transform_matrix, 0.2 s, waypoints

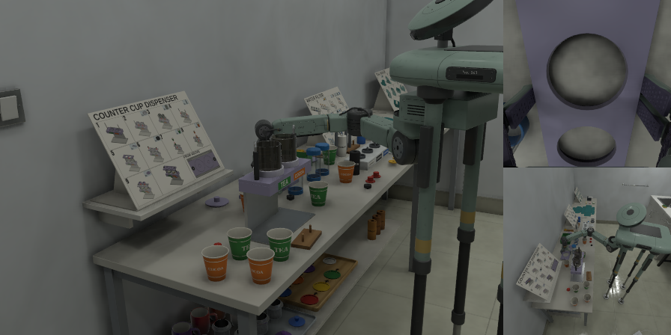R 806 84 7, 0 0 -100, 97 23 0, 110. Base. Camera -552 1386 682, 71 -64 -29, -68 -73 -4
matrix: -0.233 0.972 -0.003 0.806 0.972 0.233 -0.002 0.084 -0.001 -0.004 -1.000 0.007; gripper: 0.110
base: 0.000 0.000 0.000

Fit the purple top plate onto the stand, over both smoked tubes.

matrix: -0.225 0.974 -0.002 0.806 0.974 0.225 -0.002 0.087 -0.001 -0.003 -1.000 0.031; gripper: 0.090
base: -0.001 0.000 0.001
